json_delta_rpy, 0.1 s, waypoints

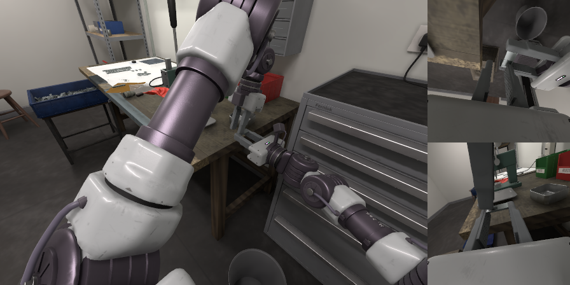R 536 414 92, 7 100 0, 100 -7 0, 36. L 519 418 106, -27 2 -96, -7 -100 0, 25. Camera 114 69 440, 54 61 -58, 75 -66 0

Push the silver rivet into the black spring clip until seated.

{"right": {"position": {"x": -0.4, "y": 2.1, "z": -1.3}, "rotation": {"roll": -0.6, "pitch": -0.3, "yaw": 0.5}, "grip": 0.01}, "left": {"position": {"x": 8.9, "y": -7.2, "z": 3.0}, "rotation": {"roll": -1.5, "pitch": -17.6, "yaw": 0.2}}}
